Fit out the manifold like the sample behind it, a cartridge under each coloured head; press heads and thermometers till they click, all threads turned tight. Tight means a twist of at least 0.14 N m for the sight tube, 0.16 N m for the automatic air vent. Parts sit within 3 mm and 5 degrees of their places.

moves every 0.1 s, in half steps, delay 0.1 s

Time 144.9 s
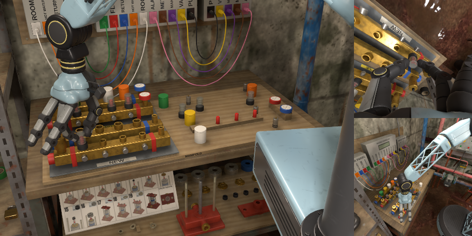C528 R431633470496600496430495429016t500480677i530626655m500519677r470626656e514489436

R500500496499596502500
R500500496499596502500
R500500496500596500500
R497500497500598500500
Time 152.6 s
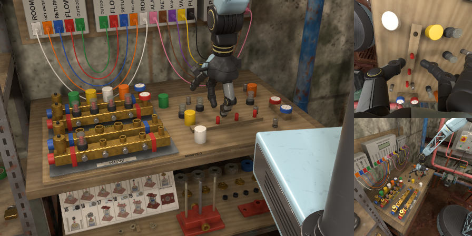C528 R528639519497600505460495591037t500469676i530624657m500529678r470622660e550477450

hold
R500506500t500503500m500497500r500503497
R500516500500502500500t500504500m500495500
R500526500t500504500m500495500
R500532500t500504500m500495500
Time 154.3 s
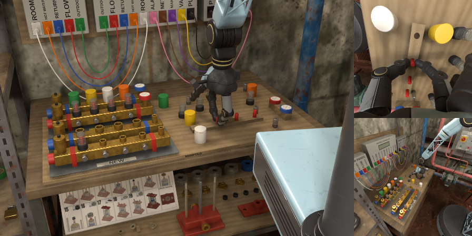C528 R527649519497600505460495592008t500482676i530624657m500513679r470620661e549484454

Ri500492506r500494505
Rt500509497i500492506m500485494r500494504
R500498500t500509497i500492506r500496503
R500492500i500492505r500497502
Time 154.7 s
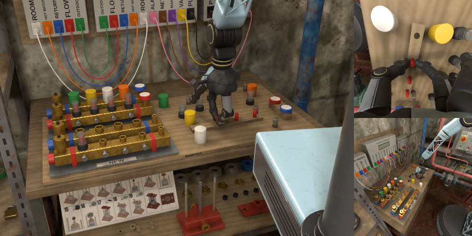C528 R527649519497600505460495592007t500482675i530616664m500512678r470612667e549484454

R496482499i500492505r500495503
R486458492i500492505r500497502
R472436484i500492505r500497502e482456458
R445424470i500492504r500497502
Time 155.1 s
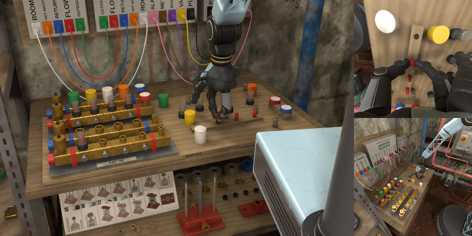C528 R526645519497600505460494592006t500482675i530606670m500512678r470607671e548481452

R420428458i500491504r500498501
R400452448
R390476441
R384492439i500498502r500498501
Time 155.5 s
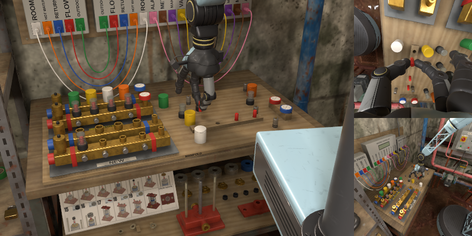C528 R510630510497600505461494592006t500482675i530597675m500512678r470605672e540471439

R384496439
R384500439
R384500439r500497501
R384500439
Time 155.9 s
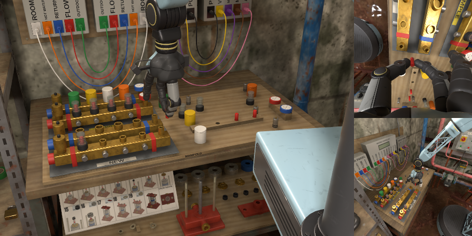C528 R485629497498600505460494592006t500482675i530595676m500512678r470603673e526472429

R385498442r500497501
R390500441r500496502
R395500444r500495502
R411500454
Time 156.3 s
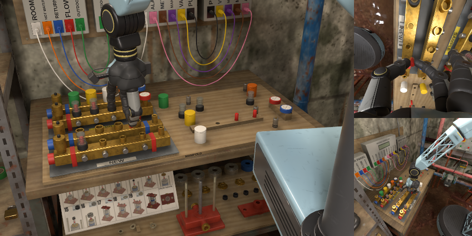C528 R460629483498600505461495592006t500482675i530595677m500512678r470599674e512475420

R434500465
R461508478
R482512491
R495510496
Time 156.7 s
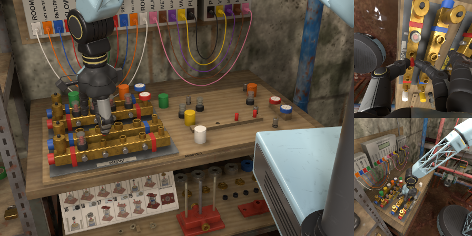C528 R445630475498600505461495592006t500482675i530595677m500512678r470595676e505479414

hold
hold
hold
hold
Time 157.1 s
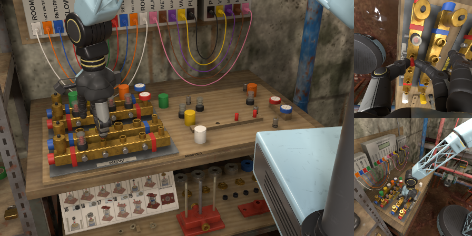C528 R444631474498600505460495592006t500482675i530595677m500512678r470595676e504480414

R500500500
R497504501
R497508501
R500510500
R500508500
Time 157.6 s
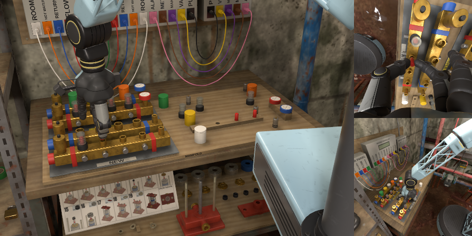C528 R444632475498600505460495592006t500482675i530595677m500512678r470595676e504481414

R500508500
R500510500
R500510500
R500510500
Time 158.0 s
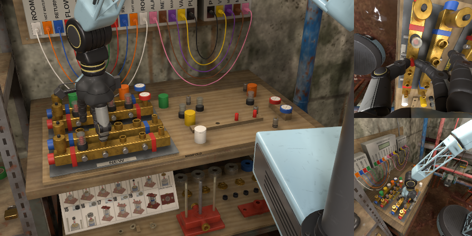C528 R443635475498600505460495592006t500482675i530595677m500512678r470595676e503482415

R500510500
R500508500
hold
hold
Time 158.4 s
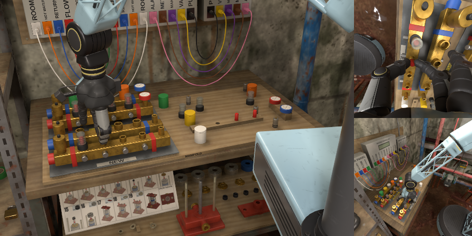C528 R443637475498600505460495592006t500482675i530595677m500512678r470595676e502483416

hold
Rt500505498m500493497
R500498500t500499500m500499500
Rm500501500
Rt500499500
Rt500499500m500501500
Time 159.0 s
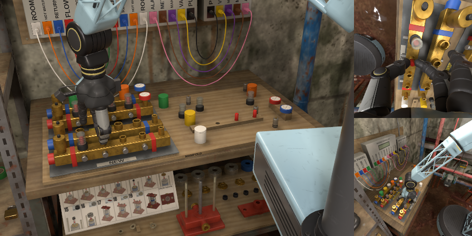C528 R443636475498600505460495592009t500481676i530595677m500513679r470595676e502483416

R502496501t500499500
R502488501t500495500i500502499m500505500r500502499
R502480501t500491500i500516491m500510499r500515492
R504476501500498500500t500489500i500522487m500513499r500520489
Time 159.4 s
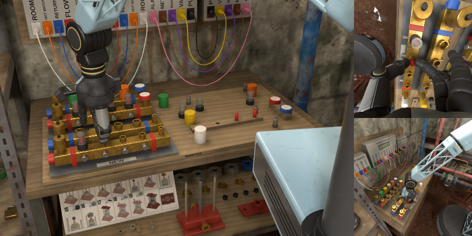C528 R443635475498600505460495592012t500479676i530595677m500515679r470595676e503483415

R508476507500492500500t500488500i500522486m500513500r500520488
R521484523500476500500t500488500i500515489m500512500r500515489
R538494541500460500500t500492500i500509492r500510492
R554500558500444500500t500496500r500507494e550498559
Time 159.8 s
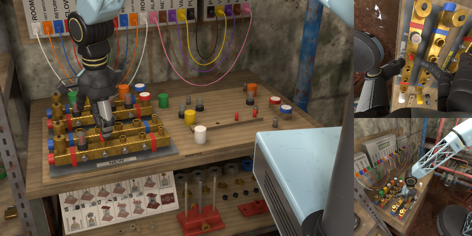C528 R445631477497600505452494588040t500467676i530619662m500530678r470617663e506480417

R565500569500432500500t500499500i500504497e564500571
R569500575498426499500t500501500e574502579
R570498577498426499500r500501499
R569500577499426502500
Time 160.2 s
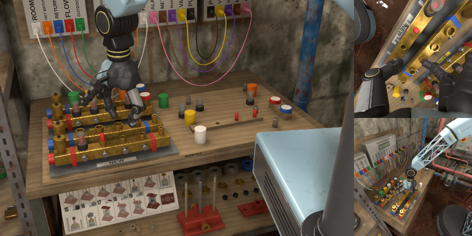C528 R458631491496600503417495555048t500463676i530625657m500534678r470624658e519480432

R570500577499424502500
R572500578500422500500
R572500578500422500500
R570500577500422500500
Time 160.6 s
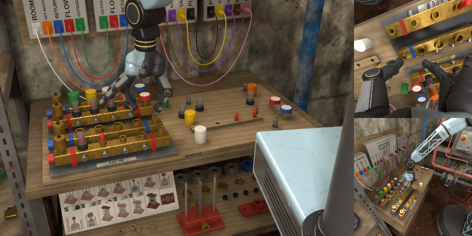C528 R473631508494600500400494499047t500463676i530625657m500534678r470624657e537483448

R572500578500422500500
R570500577500422500500
R566502573500426500500
R557508563500438500500
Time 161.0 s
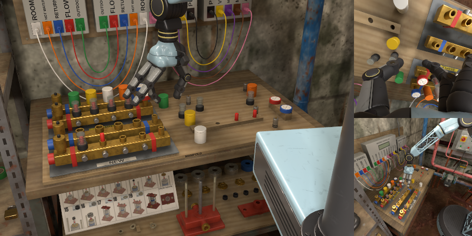C528 R489631525495600496418494443047t500464676i530625657m500534678r470624657e554490461

R544514547502452501500
R526518527502470501500
R512518513500486500500
R502510505
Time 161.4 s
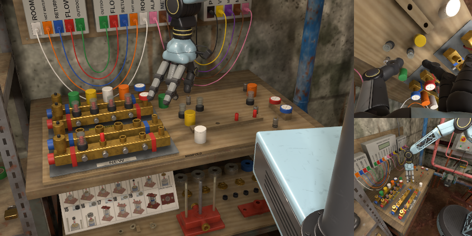C528 R499633536496600495445494417047t500464676i530625657m500534678r470624657e564498468

hold
R501500498
hold
hold
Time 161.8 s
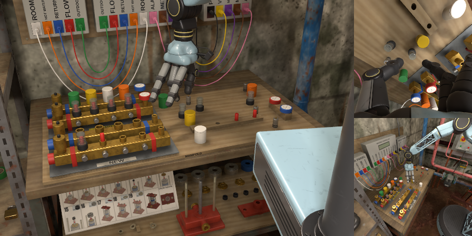C528 R499635537496600495447494416047t500464676i530625657m500534678r470624657e564500468

hold
R501506498t500502500m500498500
R501516498t500505500m500496500
R498528499503500499500t500505500m500496500
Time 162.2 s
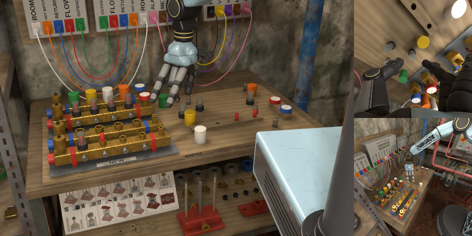C528 R499636537497600495446494416046t500464676i530625657m500533678r470624657e564500468

R498534499t500505500m500496500
R501534498500500500500t500505500m500496500
R502528501t500505500m500496500
R502520501t500505500m500496500
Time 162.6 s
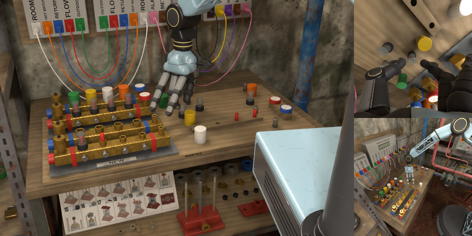C528 R499643536497600495446494416035t500470676i530625657m500528678r470624657e562503470

R500512500t500505500m500496500
Rt500505500m500496500
R502500501t500505500m500496500
Rt500505500m500496500
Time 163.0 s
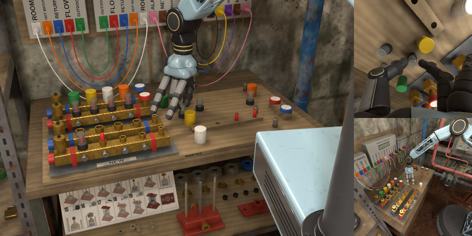C528 R499645536497600495446494416025t500476676i530625657m500524678r470624657e562506471

Rt500505500m500496500
Rt500505500m500496500
Rt500504498i500499501m500494498r500499501
Rt500511495i500496504m500481492r500494505
Rt500519491i500493506m500469485r500493506
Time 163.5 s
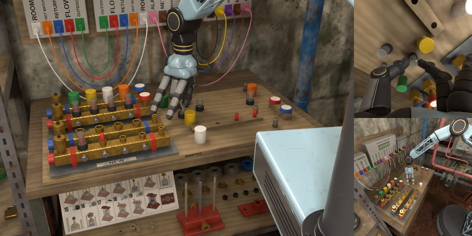C528 R499645537497600495446494416018t500480676i530625657m500521678r470624657e562505471

Rt500521490i500492507m500468484r500492506
Ri500492506m500468485r500492506
Ri500506494r500508493
Ri500506494
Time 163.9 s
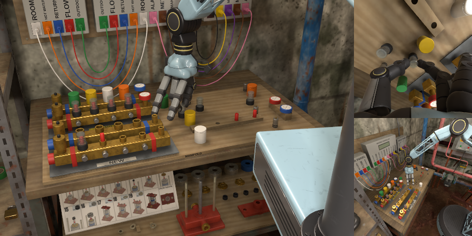C528 R499645537497600495446494416015t500481675i530617664m500519677r470616664e562505471

Ri500510491
hold
Ri500503498
hold
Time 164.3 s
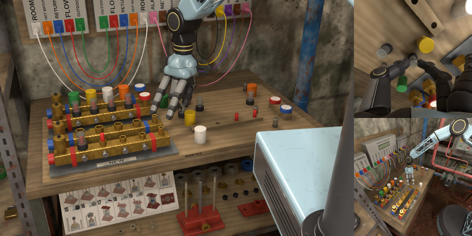C528 R499645537497600495446494416015t500481675i530624657m500519677r470625656e562505471

Ri500501500
hold
hold
hold
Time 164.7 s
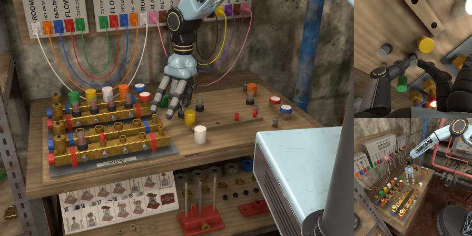C528 R499645537497600495446494416015t500481675i530626655m500519677r470626656e562505471

R497494497500498500500
R491484490500492500500
R478460474500480500500
R461438457500466500500
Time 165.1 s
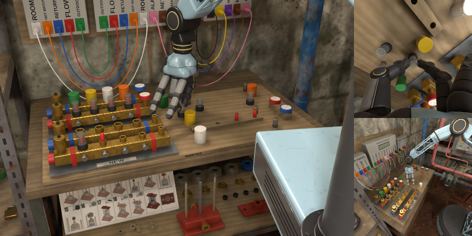C528 R498644536497600495449494414015t500481675i530625657m500519677r470626656e562504470

R441420436500450500500
R428416420500438500500
R419426412500430500500
R417444407499428497500
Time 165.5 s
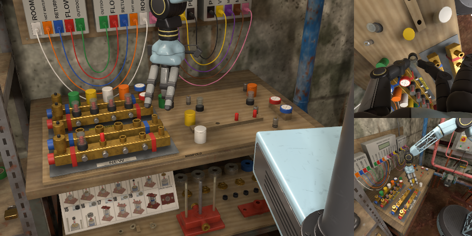C528 R488630525498600495476495403015t500481675i530624657m500519677r470626656e560493464

R415468406499426497500
R415488406498426499500
R415498406498426499500
R417500407498428499500
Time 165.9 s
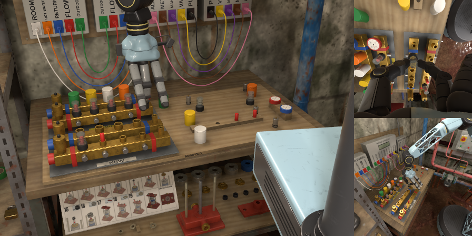C528 R468620502502600496538495408015t500481675i530624657m500519677r470626656e553488459

R418500409499430502500
R422500415499434502500
R437500430500446500500
R454502447500460500500
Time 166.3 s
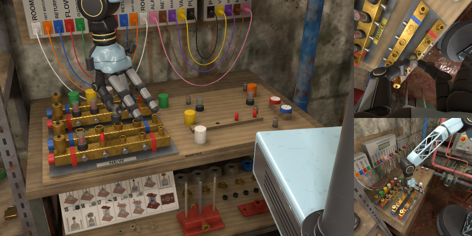C528 R450620482504600497580495440015t500481675i530624657m500519677r470626656e543491456

R474508468499476502500
R488512487497490501500
R495508496
R498502499500500500500
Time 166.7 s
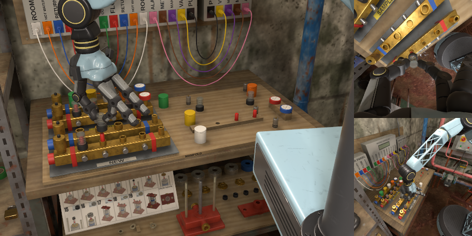C528 R444621474504600497591495458015t500481675i530624657m500519677r470626656e538493456

hold
hold
R502500501
hold
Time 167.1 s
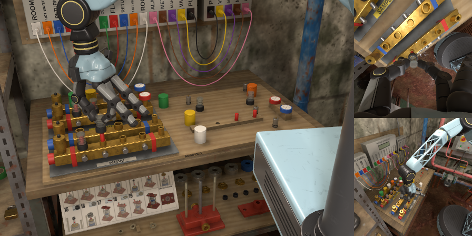C528 R443622474505600497591495458015t500481675i530624657m500519677r470626656e538494456

hold
R501502503
R501506503
R501508503
R500510500502498501500
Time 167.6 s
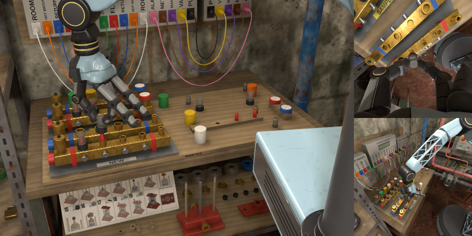C528 R443623474505600497591495458015t500481675i530624657m500519677r470626656e538494456

R500510500
R503510499
R502510501
R502510501
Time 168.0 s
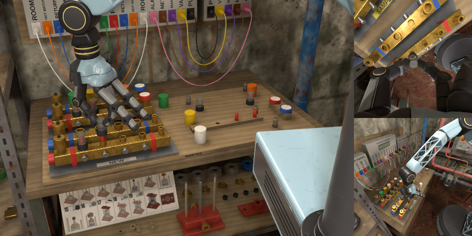C528 R443625474504600498591495459015t500481675i530624657m500519677r470626656e537495456

R500508500
R500508500
R500508500
R500510500
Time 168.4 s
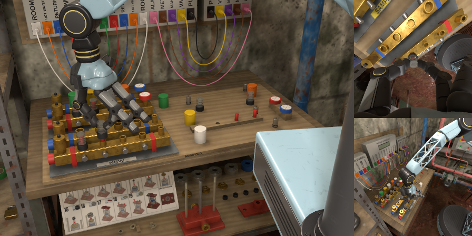C528 R443627475504600498591495459015t500481675i530624657m500519677r470626656e537496457

R500510500
R500508500
R501508498
R503510499
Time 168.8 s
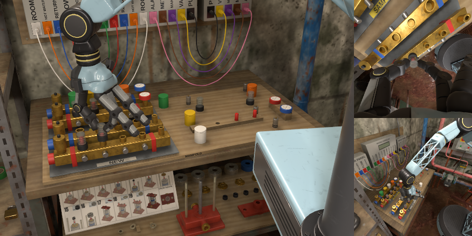C528 R443629475504600498591495459015t500481675i530624657m500519677r470626656e536497457

R502510501
R500510500
R500510500
R500508500
